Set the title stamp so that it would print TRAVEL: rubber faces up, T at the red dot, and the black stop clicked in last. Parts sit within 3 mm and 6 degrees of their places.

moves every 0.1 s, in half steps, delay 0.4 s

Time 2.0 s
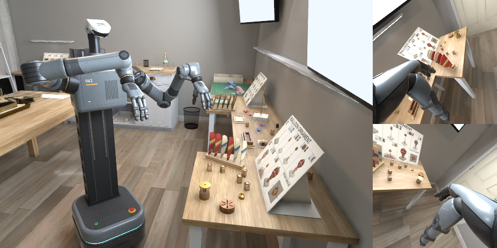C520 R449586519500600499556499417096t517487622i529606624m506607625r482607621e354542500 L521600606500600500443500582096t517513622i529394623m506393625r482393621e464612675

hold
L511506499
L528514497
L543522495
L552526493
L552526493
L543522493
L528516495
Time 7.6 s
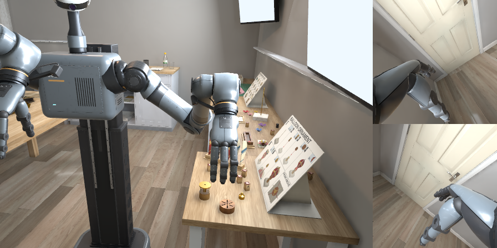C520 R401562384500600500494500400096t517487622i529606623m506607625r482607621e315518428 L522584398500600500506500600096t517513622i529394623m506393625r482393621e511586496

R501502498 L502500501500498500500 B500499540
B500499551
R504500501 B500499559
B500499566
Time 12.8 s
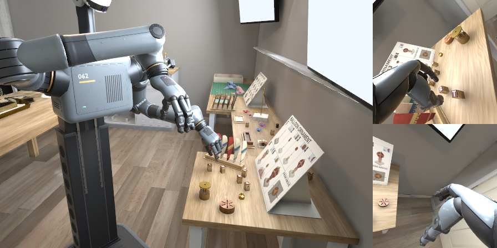C520 R494562427501600500569499428096t517487622i529606623m506607625r482607621e403518392 L534638520533594510445510583022t517481623i526428625m506456575r487460567e433594586

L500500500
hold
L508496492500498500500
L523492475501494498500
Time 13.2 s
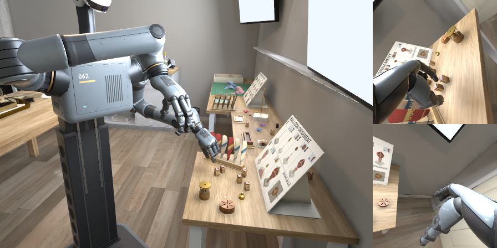C520 R494562427501600500569499428096t517487622i529606623m506607625r482607621e403518392 L532640521532594510445510583022t517481623i526427625m506456575r487460567e431593586

L534490459500490500500
L539488446500488500500
L532498451500488500500
L517514467
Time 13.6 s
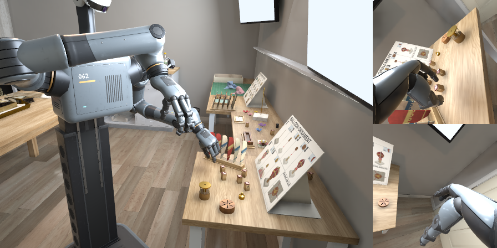C520 R494562427501600500569499428096t517487622i529606623m506607625r482607621e403518392 L534640520532594510444510583022t517481623i526427625m506456575r487460567e432594586

L504520485
hold
L500502500
hold
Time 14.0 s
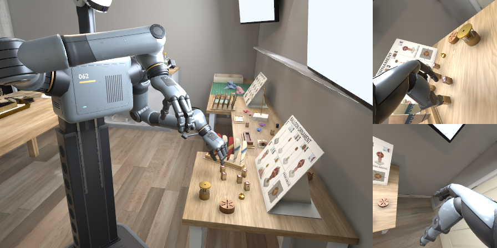C520 R494562427501600500569499428096t517487622i529606623m506607625r482607621e403518392 L541640509531594513438510578022t517481623i526427625m506456575r487460567e440604574

hold
L513490483500496500500
L527484468500492500500
L528496466
L519512474
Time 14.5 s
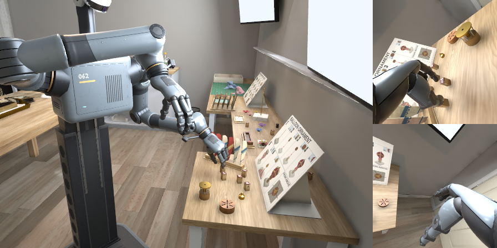C520 R494562427501600500569499428096t517487622i529606623m506607625r482607621e403518392 L541641509532594513438510578022t517481623i526427625m506456575r487460567e440604573

L510512486500498500500
hold
hold
hold
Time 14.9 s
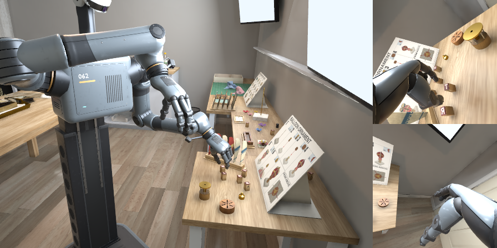C520 R494562427501600500569499428096t517487622i529606623m506607625r482607621e403518392 L546640503531594514435510575022t517481623i526427625m506456575r487460567e446608567

L500512500
L500524500
L500532500
L500534500
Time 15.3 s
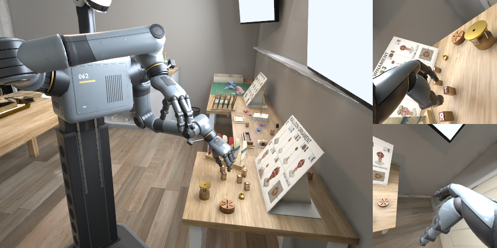C520 R494562427501600500569499428096t517487622i529606623m506607625r482607621e403518392 L547641502531594514434510575022t517481623i526427625m506456575r487460567e446608566

L500530500
L500522500
L500512500
hold
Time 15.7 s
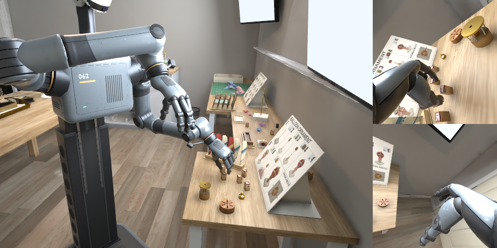C520 R494562427501600500569499428096t517487622i529606623m506607625r482607621e403518392 L547646502531594514435510575022t517481623i526427625m506456575r487460567e445608566

hold
hold
Lt500495500i500504500
hold
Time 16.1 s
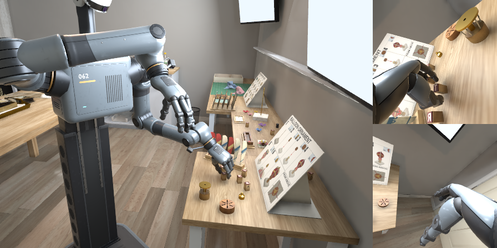C520 R494562427501600500569499428096t517487622i529606623m506607625r482607621e403518392 L547650502531594514435510575022t517481623i526427625m506456575r487460567e445608565

Li500505500
Lt500496500i500505500
Li500504500
Lt500496500i500505500
Lt500496500i500505500
Lt500496500i500505500
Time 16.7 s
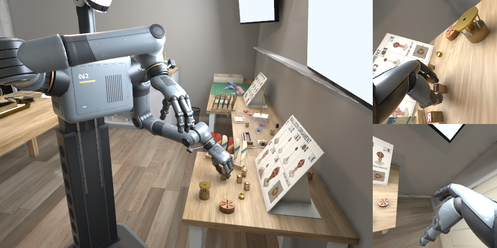C520 R494562427501600500569499428096t517487622i529606623m506607625r482607621e403518392 L547650502531594514435510575016t517477623i525431625m506456575r487460567e445608565

Lt500496500i500505500
Lt500498499i500503499
Lt501493498i500507497m500500498r500500498
Lt501488496i499512495m500500497r500500497
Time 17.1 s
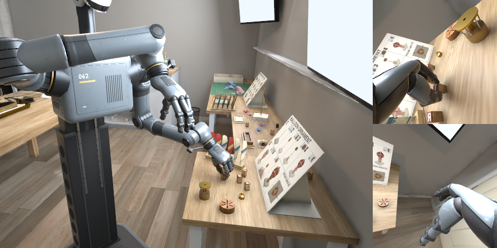C520 R494562427501600500569499428096t517487622i529606623m506607625r482607621e403518392 L547650502531594514435510575009t517473623i525437625m506456575r487460567e445608565

L500498500
L500494500t501488497m500500497r500500497
L500486500t502489497i499512496m500500497r500500497
L500480500m500500497r500500497
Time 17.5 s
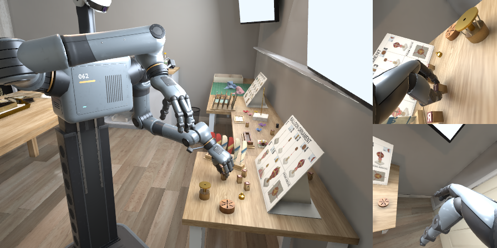C520 R494562427501600500569499428096t517487622i529606623m506607625r482607621e403518392 L547650502531594514435510575007t517471623i525440625m506456574r487460566e445608565

L498478499t503489497m500500497r500500497
L498480499e498500499
L500486500m500500497r500499497e499500498
Le501500498
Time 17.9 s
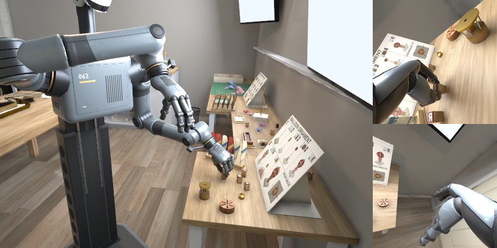C520 R494562427501600500569499428096t517487622i529606623m506607625r482607621e403518392 L547649502531594514435510575005t516470623i525440624m506456570r487460562e445608565

Lm500500497r500499498
L500500500
hold
L500488508m500499499r500499499
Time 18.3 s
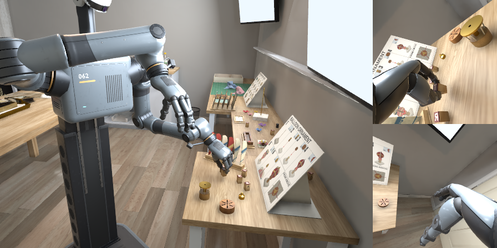C520 R494562427501600500569499428096t517487622i529606623m506607625r482607621e403518392 L547645502531594514435510575005t516470623i525440625m506456567r487459559e445608565

L502470523497500503500
L507450541494500507500
L512434555492502508500
L515422560492504508500
L516416562491506510500
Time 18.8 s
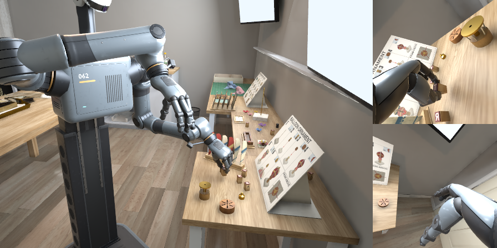C520 R494562427501600500569499428096t517487622i529606623m506607625r482607621e403518392 L547644502531594514435510575006t516470623i525440625m506456564r487458557e445608566

L518414563491506510500e531470546
L521416566493504511500
L527422569493500511500
L532428573495496509500
